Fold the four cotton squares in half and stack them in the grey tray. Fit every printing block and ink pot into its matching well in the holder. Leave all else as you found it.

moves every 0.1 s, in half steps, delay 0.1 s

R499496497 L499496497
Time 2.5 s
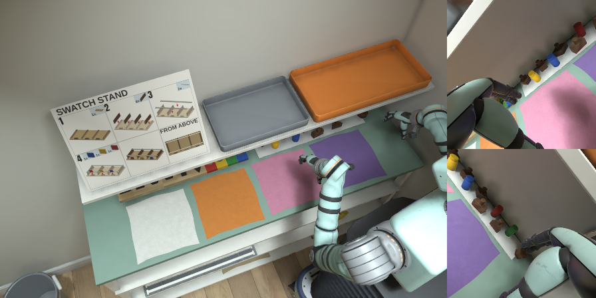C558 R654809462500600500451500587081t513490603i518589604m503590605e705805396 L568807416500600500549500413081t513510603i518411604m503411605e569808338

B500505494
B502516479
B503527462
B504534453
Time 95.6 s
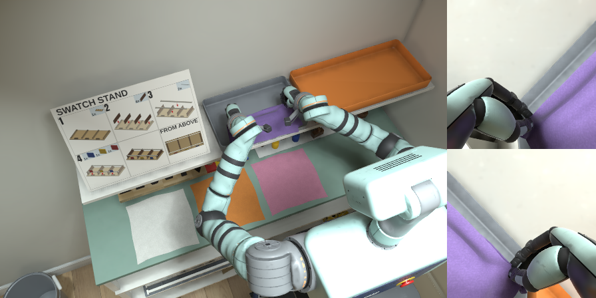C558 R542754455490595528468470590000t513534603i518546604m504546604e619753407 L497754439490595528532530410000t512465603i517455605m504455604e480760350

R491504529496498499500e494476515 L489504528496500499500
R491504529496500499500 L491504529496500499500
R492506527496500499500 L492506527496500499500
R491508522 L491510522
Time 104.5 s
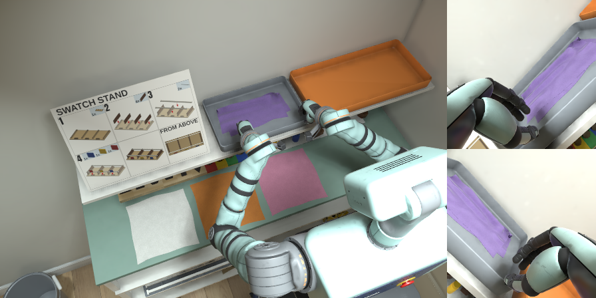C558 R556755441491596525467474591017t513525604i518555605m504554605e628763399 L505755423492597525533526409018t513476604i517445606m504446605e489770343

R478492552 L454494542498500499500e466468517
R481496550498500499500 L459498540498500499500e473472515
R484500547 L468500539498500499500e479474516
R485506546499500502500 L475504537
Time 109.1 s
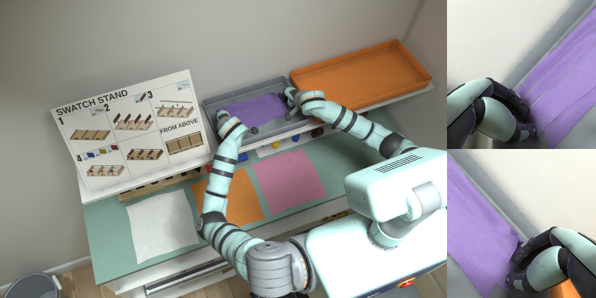C558 R546772466493598520467479592014t512527604i518555605m504554605e623754407 L489772444493598520533521408013t512471604i517445606m504446605e481762348

R501504485 L508504490t502511502
R501504487t501490502 L510504491t501511502
R501504492 L507504492t501511502
L504506495t501512502
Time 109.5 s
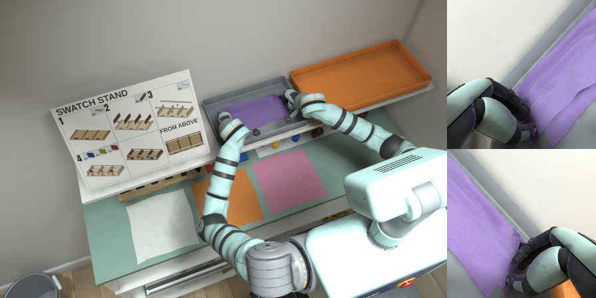C558 R546772464493598520467479592016t512526604i518555605m504554605e623755406 L491772442493598520533521408015t513473604i517445606m504446605e481763347

R501504496t501491502 L503506497
Rt501490502 Lt501512502
Lt501512502
hold
L501506498t501513502
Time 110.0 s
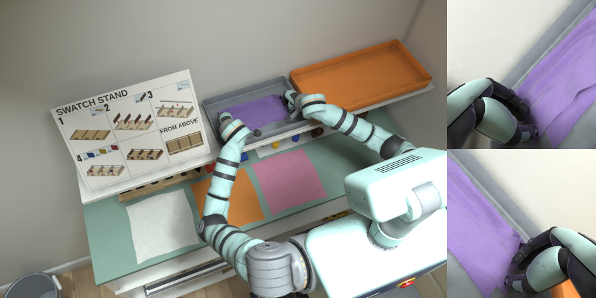C558 R546771463493598520467479592017t513524605i518555605m504554605e623755406 L491771442493598520533521408016t513474604i517445606m504446605e481763347

hold
R501502498 L501502498
R501498498 L501498498
R499488497 L501490498t500511501
R499478497t500494500 L501480498t499508501
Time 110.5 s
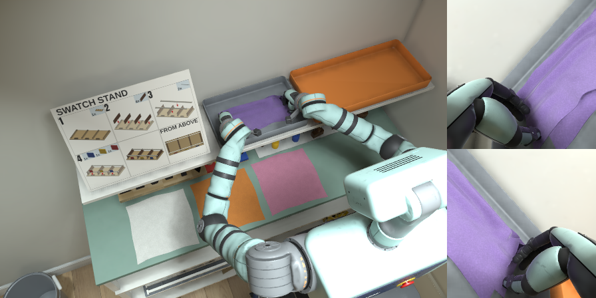C558 R546771463493598520467479592021t513520606i518555605m504554605e623755406 L491771442493598520533521408023t514481606i517445606m504446605e481763347

R501468498t499501499 L503470497t499500500
R504462495t499506499 L507462494t499492499e497486514
R504458489t499507499 L507456492t500490499
R508456484 L511456487t500492499
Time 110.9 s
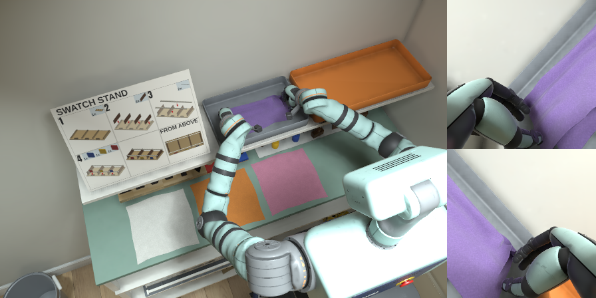C558 R546764463493598520467479592022t513520605i518555605m504554605e622754407 L492764441493598520533521408024t513482606i517445606m504446605e481762348

R514460473502500501500 L519460477502500501500
R519466460506500502500e517508496 L527466468504498501500
R527476446507500503500 L536474456507498503500
R535484436507500503500 L545482449507500503500
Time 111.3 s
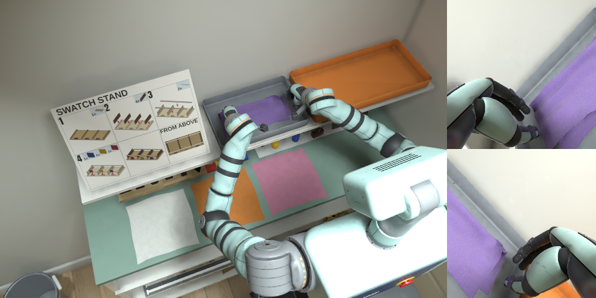C558 R550757456492597523467476591018t512523605i518555605m504554605e624754407 L496757436492597522533524409018t513476605i517445606m504446605e483762350

R540492434506500500500 L549492444506500502500
R543498433504500500500 L553498441504500501500
R545504434504500501500 L553504439504500501500e531532475
R546510436e537532465 L556510438e532530474
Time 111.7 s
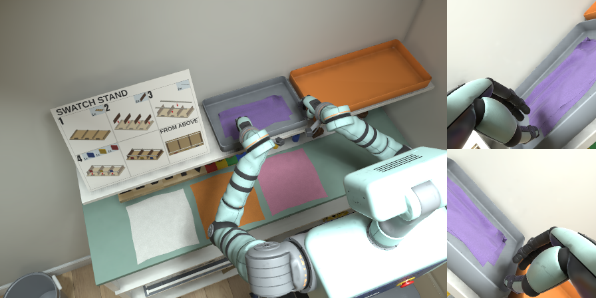C558 R558755442490596528468471590018t512524605i518555605m504554605e630762401 L507755424491596527533529410018t513476605i517445606m504446605e489769345

R547516439501500498500e540530464 L556514442502500501500
R546522447501500498500e542528463 L554522450e521522474
R540538462496500499500e548522465 L548538465496500500500e505514481
R535552475493500497500e551516468 L542552480492500499500e505512482
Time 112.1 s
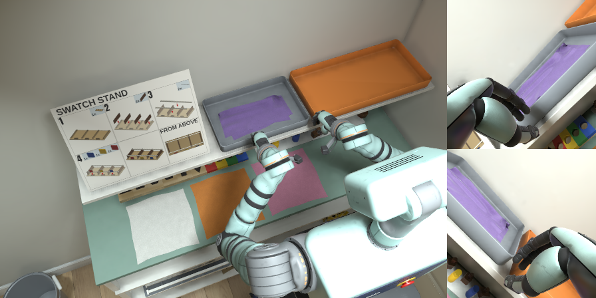C558 R569760430489595529467469589018t512524605i518555605m504554605e639769392 L519760412490595529533530410018t513476605i517445606m504446605e494775339

R532564489489500496500e556508472 L540564492489500496500e506512483
R530570499489502496500e555500474 L537570499489500496500
R530574501489500496500e552498475 L536572501489502496500
R529568498491500496500e547496477 L534568500490502494500
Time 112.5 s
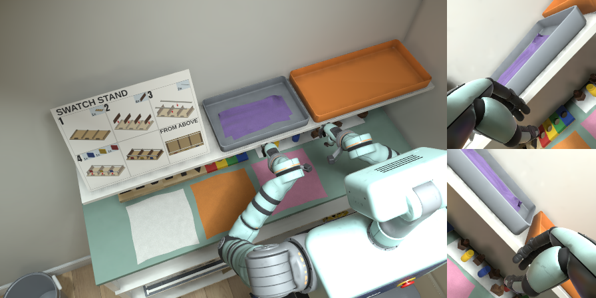C558 R576775428492597522467477592018t512524605i518555605m504554605e651771386 L528775411492597521533523408018t513476605i517445606m504446605e495777335

R520550497493500497500 L524550499493500495500
R512528496 L514528497496500499500
R505512498498500499500 L505512498498500499500
hold
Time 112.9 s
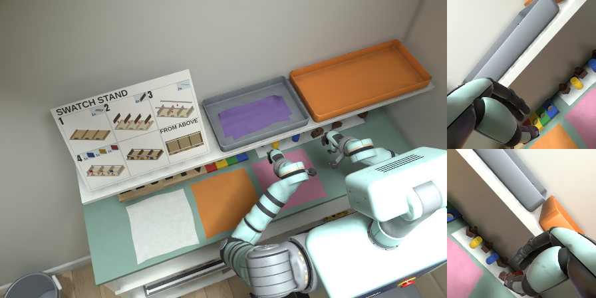C558 R580785428494598517467482593018t512524605i518555605m504554605e659770382 L533785411494598516534518407018t513476605i517445606m504446605e497778333

hold
hold
hold
hold
R497496497
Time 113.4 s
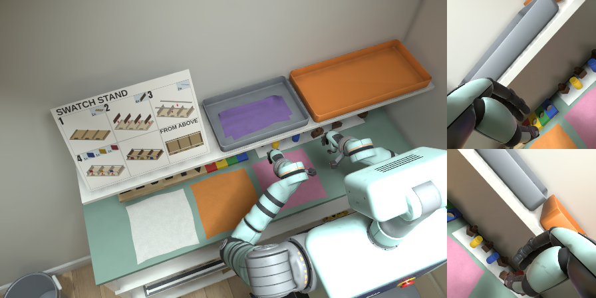C558 R580785428494598517467482593018t512524605i518555605m504554605e659770382 L533785411494598516534517407018t513476605i517445606m504446605e497778333

hold
hold
hold
R499502497e492516488 L501502498
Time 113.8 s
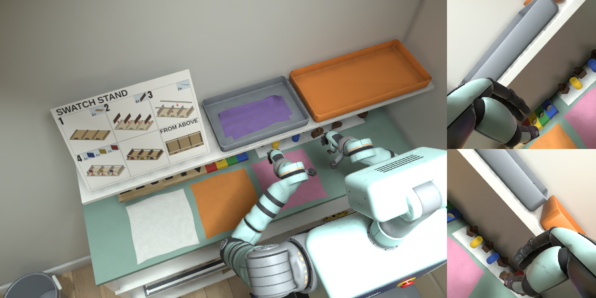C558 R580785428494598517467482593018t512524605i518555605m504554605e658771382 L533785411494598516534517407018t513476605i517445606m504446605e497778333

R499514497e475550465 L501514498e500516500
R499532497e461578446 L499530497e498532499
R499544497e455588440 L499544497e498542499
R500546496e452584441 L499548497e498544499
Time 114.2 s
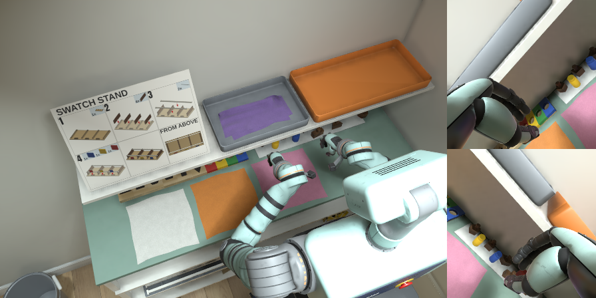C558 R579791428494598516466483593018t512524605i518555605m504554605e654780375 L533791411494599516534517407018t513476605i517445606m504446605e496782333

R501542498e452576447 L499540497e500544500
R501532498e445570453 L499530497e503544503
R501516498e435560456 L501516498e506538507
Re447534465
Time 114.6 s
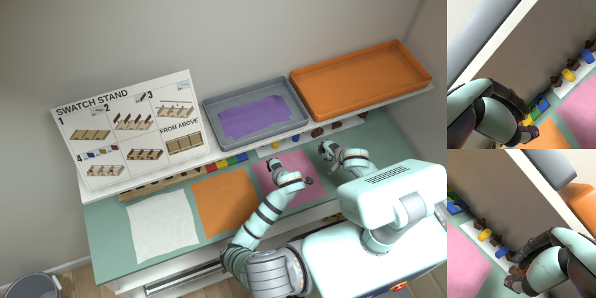C558 R580800428494599516466483593018t512524605i518555605m504554605e643797363 L533800411494599516534517407018t513476605i517445606m504446605e496792333

hold
hold
hold
hold
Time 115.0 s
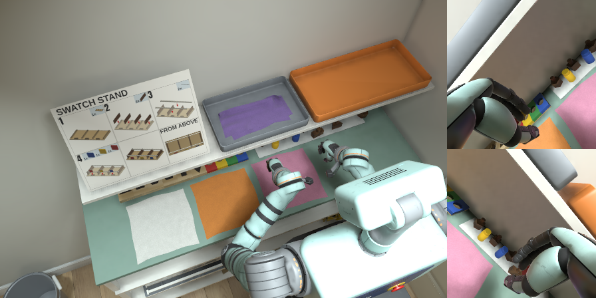C558 R580800428494598517467482593018t512524605i518555605m504554605e636802358 L533800411494598516534517407018t513476605i517445606m504446605e497794334

R500510500498500499500t500495500i500505500m500506500 L500510500498500499500t500504500i500496500m500495500
R499524502t500490500i500511500m500511500e522496504 L499524502t500510500i500490500m500489500
R502546505494500498500t500486500i500514500m500515500e531494503 L502546505494500498500t500515500i500486500m500485500
R505564508493500497500i500511500e528496500 L503564508493500497500
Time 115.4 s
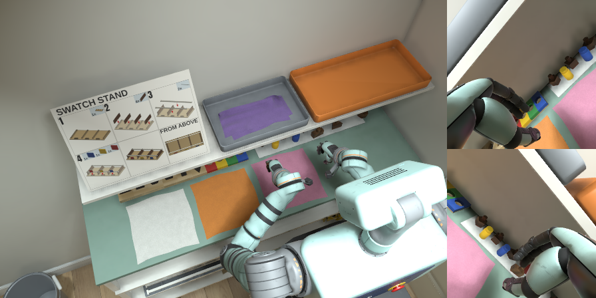C558 R580805429495599515466484593031t512518605i518561606m504561605e638801359 L533805412495599515534516407030t513482605i517439606m503439605e496794334

R505572508493500497500e524498499 L503572508493500497500
R505572510492500499500e519498501 L503572510493500497500
R503568514492500499500e512496507 L501568513493500497500
R501562515493500497500e506496513 L498562516493502495500
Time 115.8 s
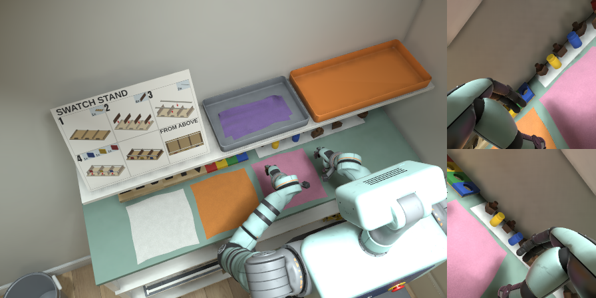C558 R581821431497600508466491594048t512509605i518570605m504570605e643800359 L534821414496600508534509406048t513491605i517431606m503430605e494793334

R497554520494500498500 L494554521495502496500
R493548525496500499500 L492550527496500499500
R492546527496500499500 L490546531496500499500
R492544527 L490544531497500497500
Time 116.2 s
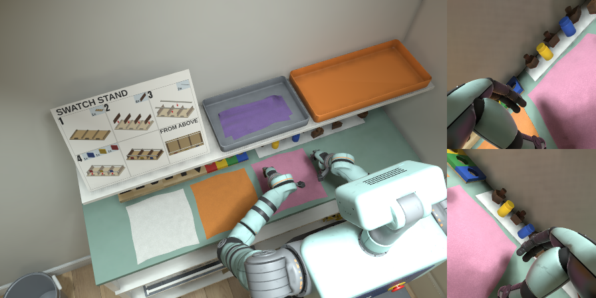C558 R580834437499600504466496594048t512509605i518570605m504570605e643800363 L532834420498600504534504406049t513492605i517431605m503430605e494791337

R493542525498500499500 L492542527497500497500
R494540521498500499500 L494540521
R498540512 L495540513498500499500e506490517
R498536506500500500500 L497536507
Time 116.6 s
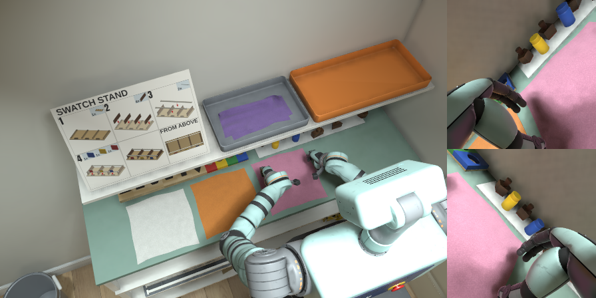C558 R578844442500600502466498594048t512509605i518570605m504570605e640798368 L531844426499600501534501406049t513492605i517431605m503430605e496789342

R499524502 L499524502
R501514498 L500512500
L501504498
R499498497
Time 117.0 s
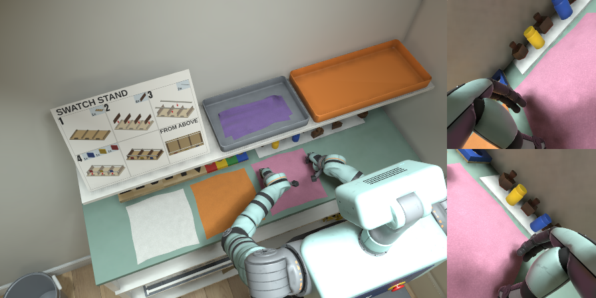C558 R578850443500600502466498594048t512509605i518570605m504570605e639798369 L531850427500600501534501406049t513492605i517431605m503430605e497788344

L499498497
hold
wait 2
R501502498 L501502498
R501508498 L503508499
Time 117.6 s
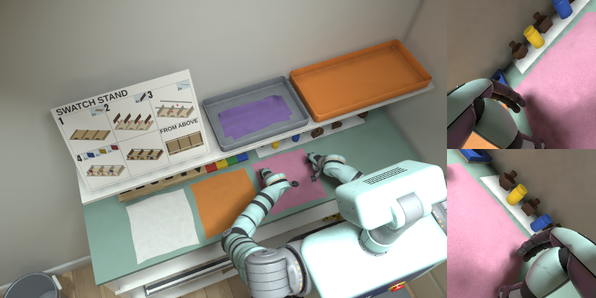C558 R578850443500600502466498594048t512509605i518570605m504570605e639798369 L530850427500600501534501406049t513492605i517431605m503430605e497789344

R503518499 L504516500
R504526501 L504524500
R504526501 L503526499
R503522499 L501522498
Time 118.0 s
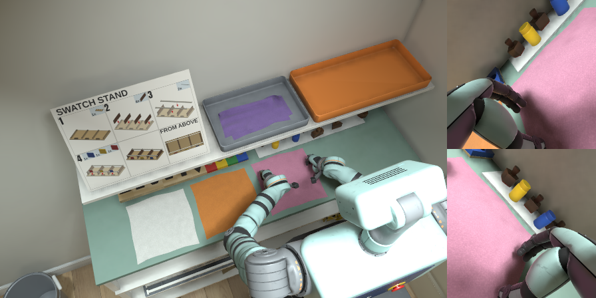C558 R579854443500600502466498594048t512509605i518570605m504570605e639798369 L531854427500600501534501406049t513492605i517431605m503430605e499789345

R501516498 L501518498
R501512498 L501512498
R499508497 L501506498
R501508496t501500500 L499508497
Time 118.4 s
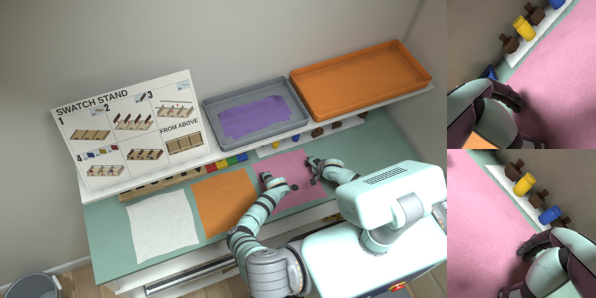C558 R579858443500600502466498594048t512509605i518570605m504570605e638798370 L532858427500600501534501406049t512492605i517431605m503430605e501789346

Lt501500500
Rt502499500
Rt503499500
hold
Rt502503500i500497500m500497500 L499508497t501497500i500503500m500503500
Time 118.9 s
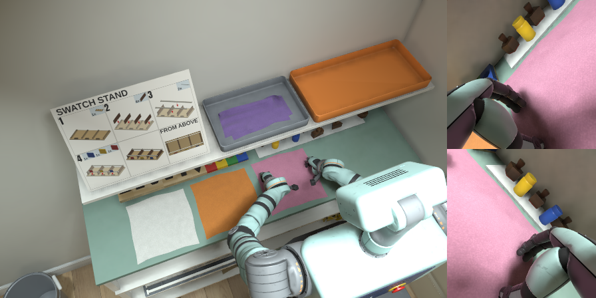C558 R579858443500600501466499594048t511509604i518570605m504570605e638798370 L532858427500600501534501406049t512492604i517431605m503430605e502789346

Rt501509501i500492500m499492500 Lt501492500i500508500m500508500
Rt501512501i500488500m499488500 Lt501488500i500512500m500512500
Ri500488500m500488500 Li500512500m500512500
Rt501500500i500488500m500489500 Lt501500500i500504500m500512500
Rt502517497i499491498m500496499 Lt502491499i500507498m500501499
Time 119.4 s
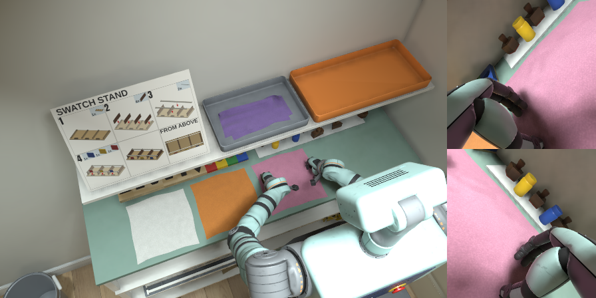C558 R579858443500600501466499594035t511512605i518559606m503559605e638798370 L532858427500600501534501406039t512490605i517436606m503440605e502789346

Rt504533490i499482493m500492497 Lt503474494i500518495m500505498
Rt506545481i499478488m501489494 Lt505460487i499526491m500508496
Rt506541482i499481491m501489496 Lt506457484i499523491m500510496
R499502504t504525487i499486493m500491497 Lt504468485i499516493m501511496
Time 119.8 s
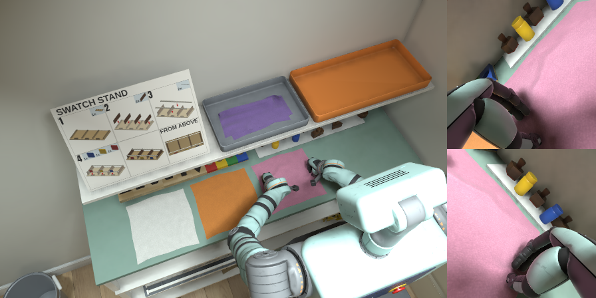C558 R579859442500600501466499594001t513533601i517543601m504549602e638798370 L532859426500600501534500406013t513476602i517453602m503447603e502789346

Rt504515492i499487494m500494499 Lt504477488i500515494m501508498
Rt504514493i498489495 Lt504477488i500517493m500507499
Rt501485507i501512505m500508505 Lt503477487i497518492m500506499
Rm500510505 Lt502482491i497516493m500504499
